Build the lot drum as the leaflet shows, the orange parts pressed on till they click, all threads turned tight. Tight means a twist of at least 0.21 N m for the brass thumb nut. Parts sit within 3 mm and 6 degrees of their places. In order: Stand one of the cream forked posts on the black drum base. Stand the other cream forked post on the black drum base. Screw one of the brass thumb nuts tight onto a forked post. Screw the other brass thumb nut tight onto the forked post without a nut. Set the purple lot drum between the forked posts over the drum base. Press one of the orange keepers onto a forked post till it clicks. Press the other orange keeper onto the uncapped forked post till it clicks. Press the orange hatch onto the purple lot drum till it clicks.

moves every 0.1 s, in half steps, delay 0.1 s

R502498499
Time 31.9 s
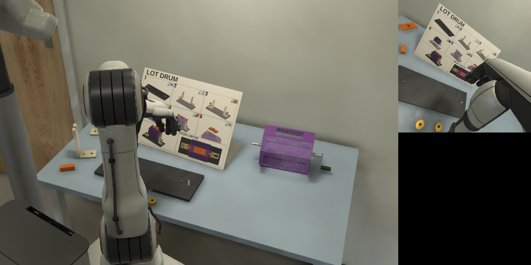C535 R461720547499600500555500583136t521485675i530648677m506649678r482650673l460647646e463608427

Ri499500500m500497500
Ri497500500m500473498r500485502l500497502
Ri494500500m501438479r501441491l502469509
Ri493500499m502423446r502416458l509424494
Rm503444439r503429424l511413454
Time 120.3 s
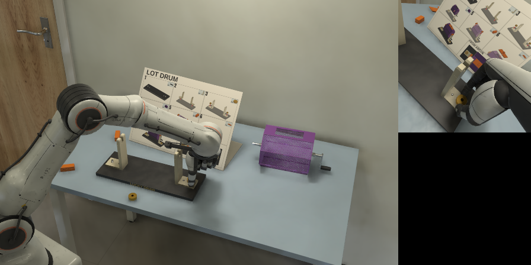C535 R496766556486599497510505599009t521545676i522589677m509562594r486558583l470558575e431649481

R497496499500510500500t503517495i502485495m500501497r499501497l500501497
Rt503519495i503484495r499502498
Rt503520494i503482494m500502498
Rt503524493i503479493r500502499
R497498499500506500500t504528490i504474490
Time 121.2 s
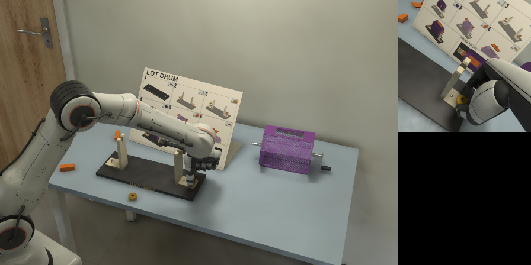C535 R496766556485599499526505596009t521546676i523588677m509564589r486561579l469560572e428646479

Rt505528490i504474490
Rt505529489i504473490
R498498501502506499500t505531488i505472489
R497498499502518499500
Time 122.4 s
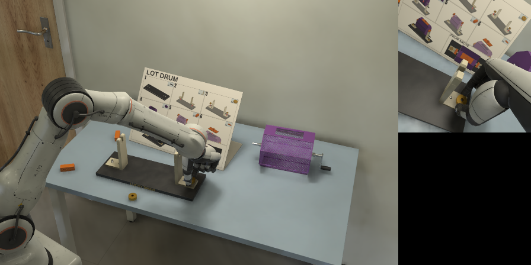C535 R496766556485599502544505590009t521545676i522588677m509564589r486561579l469560572e424643478

R498496501500502500500
hold
hold
R498496501499512498500
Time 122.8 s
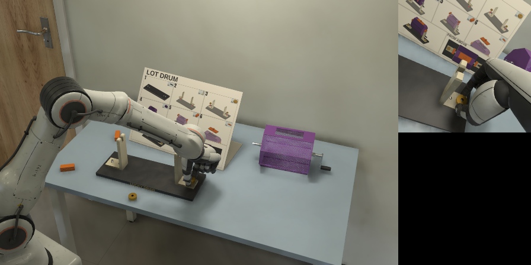C535 R496766556486599503547504588009t521545676i522588677m509564589r486561579l469560572e423642478

R498496501499522498500
R498496501500516500500
hold
hold
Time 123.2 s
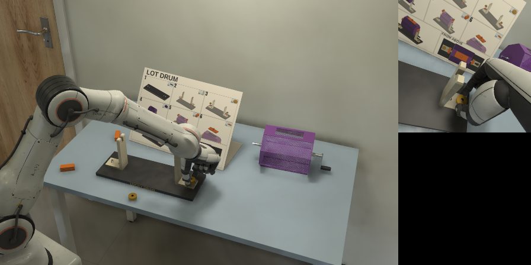C535 R496766556486599504555505583009t521545676i522588677m509564589r486561579l469560572e421641478

R498496501502506499500
R498496501502512499500
hold
hold
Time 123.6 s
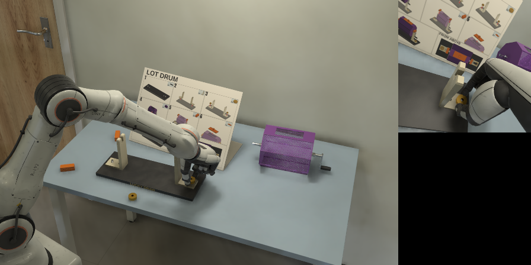C535 R496766556486599505559504581009t521545676i522588677m509564589r486561579l469560572e420641478

hold
Rt502516495i502485495
Rt500499500i500499500
Ri500501500
Rt500499500i500502500
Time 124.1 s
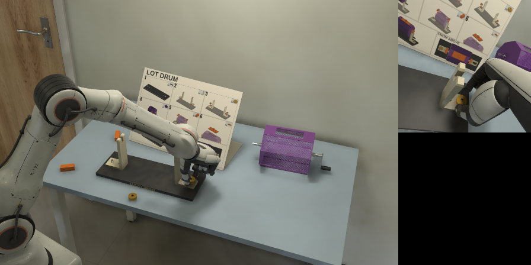C535 R496766556486599505560504580012t521543676i522588677m509564589r486561579l469560572e420641478

Rt501500500i500502500
Rt501499500i500503500
Rt501498499
Rt501497499i500501500
hold
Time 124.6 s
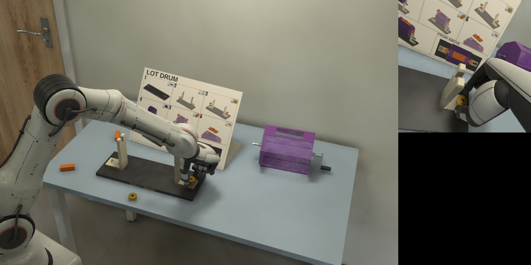C535 R496766556486599505560504580016t521541676i522592677m509564589r486561579l469560572e420641478

Rt500497500i500501500m500499505r500498503l501498503
Rt500498501i500502501m500498510r500499505l500498505
R500498500498496501500i500503501m500498511r500496507l501497508
R500498500498480501500m500500506r500498508l501498507
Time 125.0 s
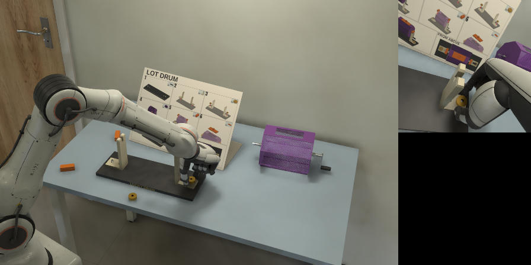C535 R496766556486599505560504580019t521538676i522593677m509563593r486559582l469558575e420641478

R501498502500454500500m499502505r500500506l500500504
R500498500500436500500i499501500m499500503r500500506l500500502
R498500501501422502500m500500503r500500503l500500502
R498500501501414502500m500500503r500500503l501499503
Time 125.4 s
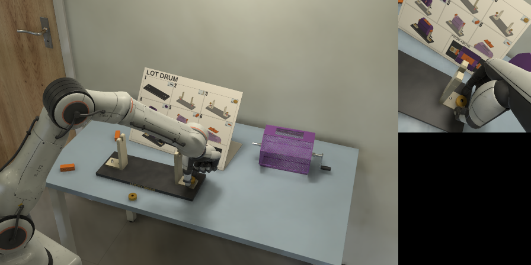C535 R496766557486599500534505594021t521537676i522596678m509563602r486558591l469557581e426644479

R499500498501442502500m500500503r500500502
R499498498501476502500
hold
hold
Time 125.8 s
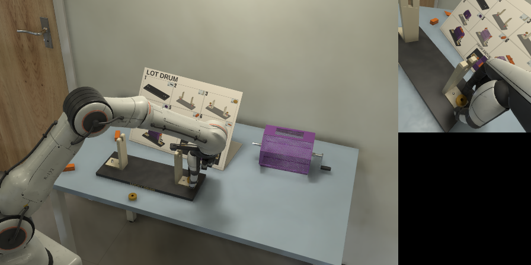C535 R496766557488599494492505600021t521537676i521597678m509562605r486557594l470555584e434652482

R497498499502500504500t500501500i500497500
Rt500507500i501492500
Rt500511500i501487500
R497498499t500511501i500494500
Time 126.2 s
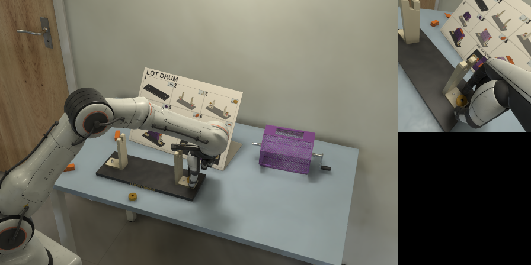C535 R496766557486599495492504600018t522539676i522594678m509562605r486557594l470555584e435652482

Rt500500499i500496499
Rt501504498i501494498m500500498r500500498l500500499
Rt501509497i501489497m500500496r500500496l500501497
Rt501512498i502488497m500500495r500500496l501501496
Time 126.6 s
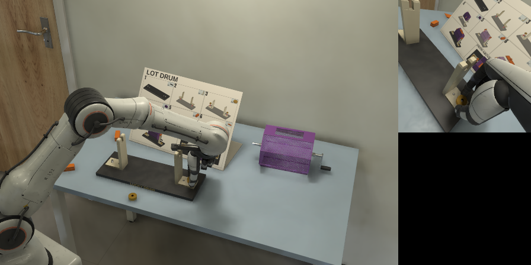C535 R496766557486599495492504600012t521542677i522589678m509562605r486557594l470555584e435652482

Rt501513497i501488497m500500495r500500496l501501496
Rt502513497i502487497m500500496r500500496l501501497
R499498498500502500500t502514496i502486496m500500496r500500496l500501497
R499498498500512500500t502515496i502485496m500500496r500501496l500501497
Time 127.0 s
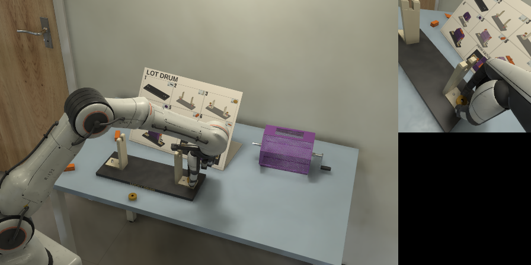C535 R496766557486599495492504600010t521543677i522587678m509563599r486557588l470557579e435652482

R498498496500520500500t502516496m500500496r500501496l500501497
R498498496500524500500m500500496r499501496l500501497
R499498498500524500500t502518495i503482494m500500496r499501496l500501497
R499498498500516500500t503519495i503481494m500500496
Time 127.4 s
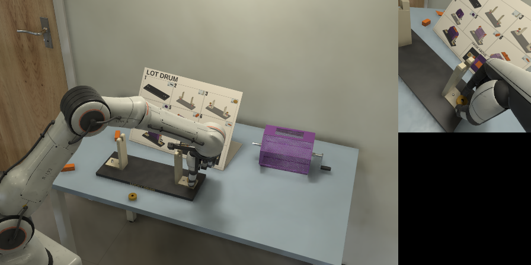C535 R496766557485599497504504600010t521544677i522587679m509563594r486558583l469558575e432650481

Ri503480494r500502498
Rt503517496i503483495m500501498l500500499
Rt502515496i502484495r500502499
R497498499499502498500m500501499r499502499
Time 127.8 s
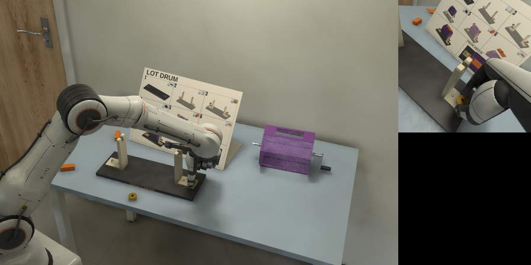C535 R496766557484599498511504599010t521544677i522587679m509563590r486560581l469559573e431649480

R497500499499510498500
R499498498500520500500
R499498498500524500500t503519495i503482494r500500499
R499498498500524500500t503522494i504479493
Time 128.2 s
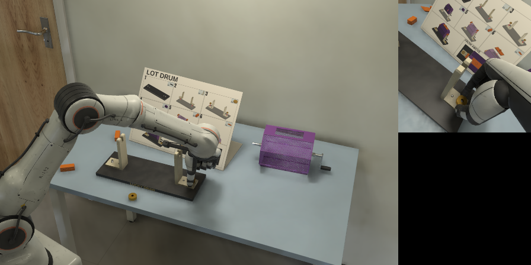C535 R496766557485599499519504598011t521543677i522587679m509564590r485561580l468559573e429647480

R499498498500516500500t503525492i504476492
R497498499t503528491i504473490
R497498499499500498500t504526492i504475491m500500499l501501500
Rt503518495i503482495m500500498r500501499l500501499
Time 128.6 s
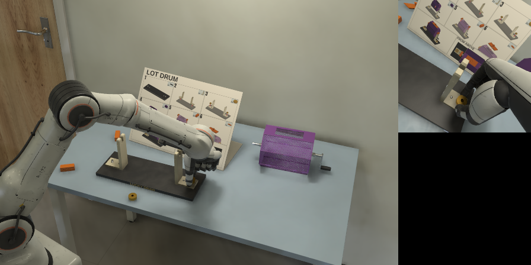C535 R496766557484599501530504595010t521544677i522587678m509564590r485561579l468559572e427645479

R497498499500502500500t503515496i503485496m500500499
R497498499500510500500t502517495i502484495
R497498499500520500500l501500500
R497498499500524500500t503520494i503480493
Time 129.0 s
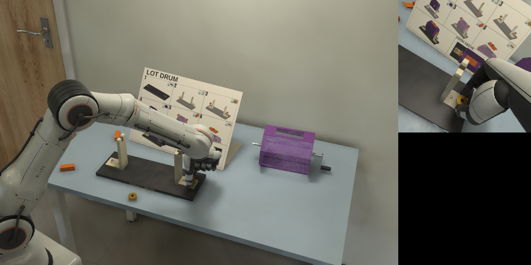C535 R496766556485599501533504594011t521543677i522587679m510564588r486562579l468560572e426645479

R499498498500524500500t504523493i504478492
R497498499498516501500t504526492i504475491
R497498499t504529491i504472490
R497498499499500498500t505532489i504470488
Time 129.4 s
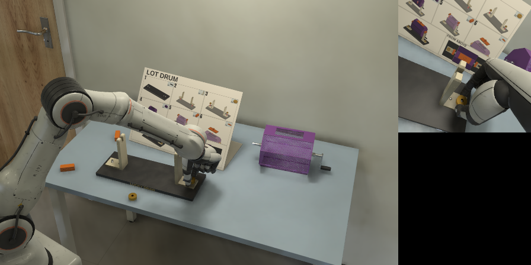C535 R496766556484599504547504588010t521544677i523587679m510564588r486562579l468560572e424643478

hold
hold
R497498499500512500500t504525492i504476492m500500499
R499498498500522500500t504521494i504480494
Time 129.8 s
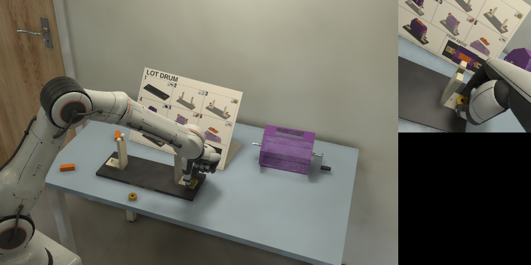C535 R496766556485599503547504588010t521544677i522586678m510564588r486562579l468560572e423643478

R499498498500526500500t504525492i504477492m499500500
R497498499498524501500t504528491i504474490
R497498499498514501500t504531490i504471489m500500501
Rt505532489i505470488
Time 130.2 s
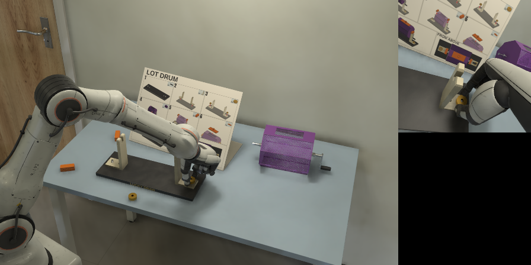C535 R496766556485599506562504579010t521544677i522587679m509564588r486562579l468560572e420641478

R497498499
hold
Rt504524492i504477492
Rt501508498i501492498
Rt500499500i500501500
Rt500499500i500501500
Rt500498500i500502500
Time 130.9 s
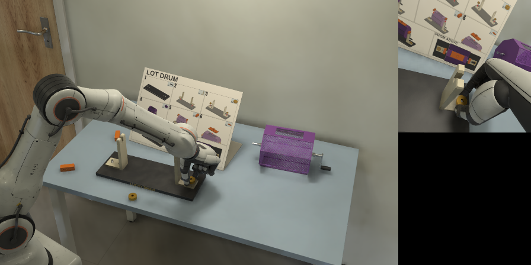C535 R496766556485599506563505578013t521542677i522588679m509564588r486562579l468560572e420641478

Ri500502500
Rt500495500i499506500m500499502r500499502l500499502
Rt500494499i499508499m500501506r501495505l501496504
Rt501496500i500506500m500499506r500497508l501498505
Rt501499500i500502500m499498511r500499505l501498508
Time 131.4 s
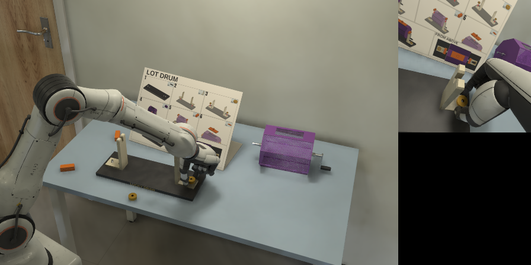C535 R496766557485599506563505578020t521537677i521594678m509564591r486560581l468558573e420641478

Rm499499507r499502507l501499506
R499500498501498497500t500501500m499501506r500501505l500500504
R499500498500492496500m500500503r500500503l501500502
R499500498499470498500m500500503r500499502l501500502
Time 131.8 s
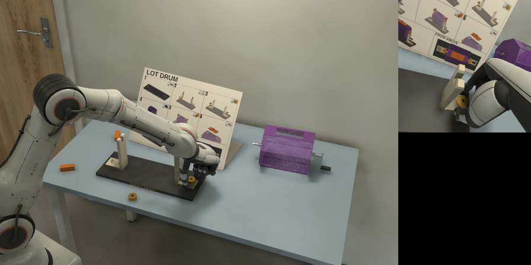C535 R496766557486599506562505578022t521536677i521597679m509563600r486559590l469556581e420641478

R499498498500446500500m500500503r500499502
R500498500500434500500m500500503l500500502
R499498503500422500500r500499502l500499502
R499500503501412502500
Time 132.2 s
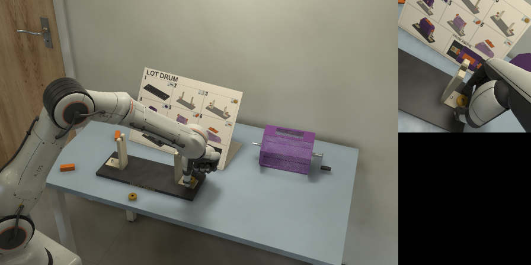C535 R496766556487599500533505594021t521537677i521597679m509562604r486558592l470556583e426644479

R499500498501436502500m500500501
R500498496501474502500
R499496498
hold
